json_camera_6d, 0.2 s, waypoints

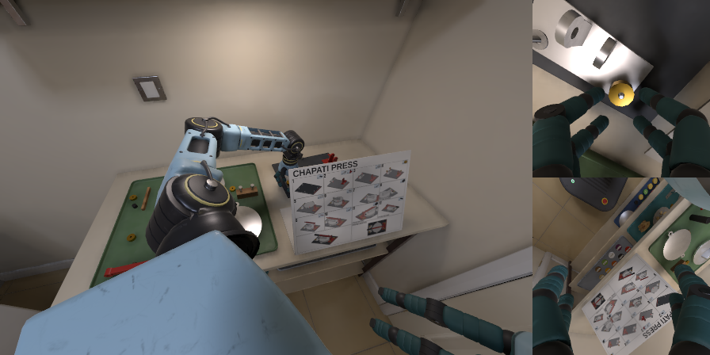R 196 195 203, -19 40 90, -82 -57 8, 112, tips 19 -66 131, 19 66 131, -19 66 131, -19 -66 131. L 92 30 786, 0 70 71, 77 46 -45, 36, tips 18 26 131, 19 -26 131, -19 -22 131, -19 22 131. Base. Head 60 46. Camera 1439, 0 -70 -72
{"right": {"position": [0.196, 0.195, 0.203], "rotation": [-0.541, 0.721, -0.433, -0.820, -0.567, 0.079], "gripper": 0.112, "thumb": [0.019, -0.066, 0.131], "index": [0.019, 0.066, 0.131], "middle": [-0.019, 0.066, 0.131], "ring": [-0.019, -0.066, 0.131]}, "left": {"position": [0.092, 0.030, 0.786], "rotation": [0.640, -0.549, 0.538, 0.769, 0.457, -0.448], "gripper": 0.036, "thumb": [0.018, 0.026, 0.131], "index": [0.019, -0.026, 0.131], "middle": [-0.019, -0.022, 0.131], "ring": [-0.019, 0.022, 0.131]}, "base": [0.000, 0.000, 0.000], "head": [1.047, 0.798]}

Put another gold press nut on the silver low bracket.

{"right": {"position": [0.196, 0.195, 0.203], "rotation": [-0.541, 0.721, -0.433, -0.820, -0.568, 0.078], "gripper": 0.112, "thumb": [0.019, -0.066, 0.131], "index": [0.019, 0.066, 0.131], "middle": [-0.019, 0.066, 0.131], "ring": [-0.019, -0.066, 0.131]}, "left": {"position": [0.092, 0.012, 0.766], "rotation": [0.640, -0.549, 0.538, 0.769, 0.456, -0.448], "gripper": 0.033, "thumb": [0.018, 0.024, 0.131], "index": [0.019, -0.025, 0.132], "middle": [-0.019, -0.024, 0.131], "ring": [-0.019, 0.024, 0.131]}, "base": [0.000, 0.000, 0.000], "head": [1.047, 0.798]}
